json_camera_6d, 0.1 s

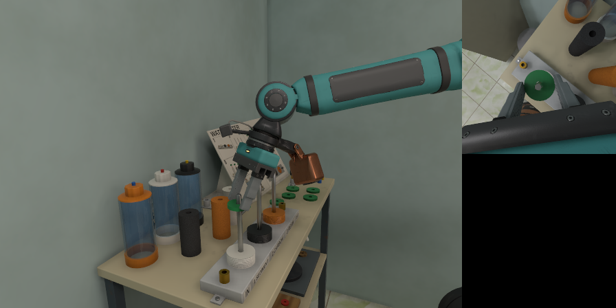R 19 101 648, -35 93 4, -40 -19 89, 50. Camera 421, -3 -97 -23
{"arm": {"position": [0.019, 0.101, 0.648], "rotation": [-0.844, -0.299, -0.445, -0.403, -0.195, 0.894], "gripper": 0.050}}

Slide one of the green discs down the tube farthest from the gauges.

{"arm": {"position": [0.021, 0.151, 0.661], "rotation": [-0.845, -0.297, -0.444, -0.402, -0.194, 0.895], "gripper": 0.041}}
